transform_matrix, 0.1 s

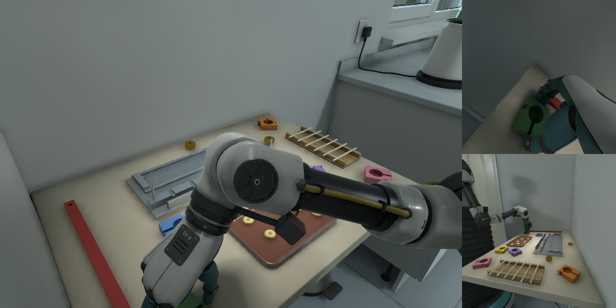R 451 -196 24, 0 0 -100, 72 69 0, 63, tips 15 8 124, 24 86 125, 6 86 125, -10 40 66, -21 39 59. Base. Camera 406 30 425, -4 -85 -53, -100 3 2
matrix: -0.694 0.720 -0.003 0.451 0.720 0.694 -0.002 -0.196 0.000 -0.003 -1.000 0.024; gripper: 0.063; thumb: 0.015 0.008 0.124; index: 0.024 0.086 0.125; middle: 0.006 0.086 0.125; ring: -0.010 0.040 0.066; little: -0.021 0.039 0.059
base: 0.000 0.000 0.000

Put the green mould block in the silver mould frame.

matrix: -0.694 0.720 -0.001 0.450 0.720 0.694 -0.003 -0.196 -0.001 -0.002 -1.000 0.022; gripper: 0.054; thumb: 0.015 0.012 0.124; index: 0.024 0.081 0.125; middle: 0.006 0.081 0.125; ring: -0.010 0.041 0.066; little: -0.022 0.040 0.059
